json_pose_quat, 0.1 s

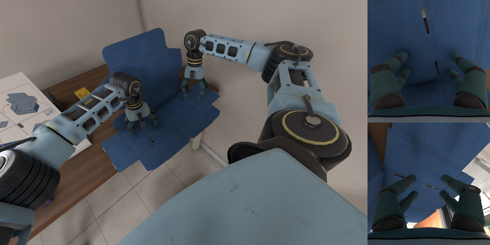R 453 -387 832, -20 14 -97, -82 -56 9, 44, tips 19 -30 131, 19 30 131, -19 30 131, -19 -30 131. L 469 -117 797, 0 0 -100, 21 98 0, 79, tips 18 48 131, 19 -47 131, -19 -47 132, -19 48 131. Base. Head -39 55. Camera 105 -45 1293, 44 -36 -82, -63 -78 0
{"right": {"position": [0.453, -0.387, 0.832], "rotation": [0.014, -0.876, 0.466, 0.122], "gripper": 0.044, "thumb": [0.019, -0.030, 0.131], "index": [0.019, 0.030, 0.131], "middle": [-0.019, 0.030, 0.131], "ring": [-0.019, -0.030, 0.131]}, "left": {"position": [0.469, -0.117, 0.797], "rotation": [0.001, 0.104, 0.995, -0.001], "gripper": 0.079, "thumb": [0.018, 0.048, 0.131], "index": [0.019, -0.047, 0.131], "middle": [-0.019, -0.047, 0.132], "ring": [-0.019, 0.048, 0.131]}, "base": [0.000, 0.000, 0.000], "head": [-0.678, 0.967]}

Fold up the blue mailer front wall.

{"right": {"position": [0.455, -0.388, 0.830], "rotation": [0.014, -0.876, 0.466, 0.124], "gripper": 0.045, "thumb": [0.018, -0.031, 0.131], "index": [0.019, 0.031, 0.131], "middle": [-0.019, 0.031, 0.131], "ring": [-0.019, -0.031, 0.131]}, "left": {"position": [0.471, -0.118, 0.795], "rotation": [0.001, 0.104, 0.995, 0.000], "gripper": 0.081, "thumb": [0.019, 0.047, 0.131], "index": [0.019, -0.049, 0.132], "middle": [-0.019, -0.051, 0.132], "ring": [-0.019, 0.048, 0.132]}}
